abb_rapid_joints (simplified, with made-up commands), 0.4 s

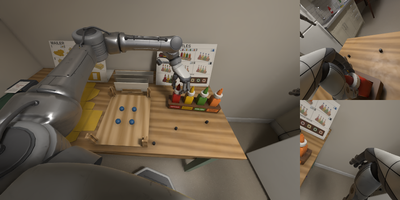R joints 53 105 -45 108 -87 59 -155, 539 -439 247, 0 0 -100, 100 0 0, 104, tips 9 -10 133, 25 112 135, 6 113 135, -11 113 131. L joints 88 45 -76 96 124 -63 -54, 593 13 132, 1 0 -100, 42 91 1, 34, tips 14 -23 134, 25 -72 135, 6 -74 135, -11 -47 60. Torso joints 697. Base. Camera 129 25 534, 62 22 -75, 33 -94 0
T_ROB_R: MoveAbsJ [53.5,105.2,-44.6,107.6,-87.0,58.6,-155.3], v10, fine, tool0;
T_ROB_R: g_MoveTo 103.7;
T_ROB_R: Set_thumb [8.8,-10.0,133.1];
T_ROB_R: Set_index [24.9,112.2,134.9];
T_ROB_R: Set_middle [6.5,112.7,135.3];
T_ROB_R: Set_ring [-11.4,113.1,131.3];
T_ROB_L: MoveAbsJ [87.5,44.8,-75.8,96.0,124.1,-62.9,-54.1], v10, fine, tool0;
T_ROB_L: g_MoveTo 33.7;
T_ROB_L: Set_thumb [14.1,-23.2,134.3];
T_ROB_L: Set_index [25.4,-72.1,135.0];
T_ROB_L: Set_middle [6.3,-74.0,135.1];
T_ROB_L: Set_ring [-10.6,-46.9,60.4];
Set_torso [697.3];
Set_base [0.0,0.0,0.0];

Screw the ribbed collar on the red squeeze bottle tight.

T_ROB_R: MoveAbsJ [53.5,105.2,-44.6,107.7,-87.0,58.6,-155.2], v10, fine, tool0;
T_ROB_R: Set_middle [6.5,112.7,135.4];
T_ROB_L: MoveAbsJ [88.9,30.6,-72.3,76.0,129.4,-96.0,-95.6], v200, fine, tool0;
T_ROB_L: g_MoveTo 18.5;
T_ROB_L: Set_thumb [15.1,-44.3,129.2];
T_ROB_L: Set_index [24.7,-62.2,133.3];
T_ROB_L: Set_middle [6.1,-63.0,131.4];
T_ROB_L: Set_ring [-10.6,-47.0,60.4];
Set_base [0.1,-0.1,0.0];
